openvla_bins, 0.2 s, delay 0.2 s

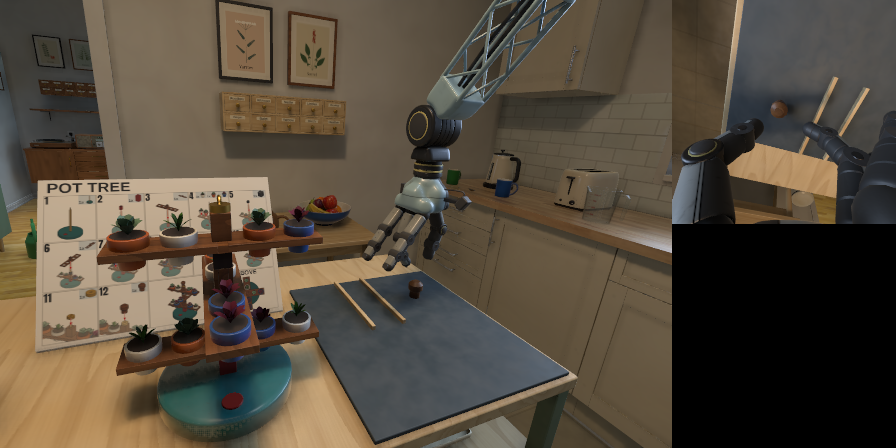R 184 68 764, -5 96 29, -80 14 -59, 53, tips 0 -40 176, 30 125 157, 0 36 178, -30 125 157. Camera 399, 5 -95 -29

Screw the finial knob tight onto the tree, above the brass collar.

128 134 131 128 128 128 87 128 128 128 128 128 128 128 128 128 128 128 128
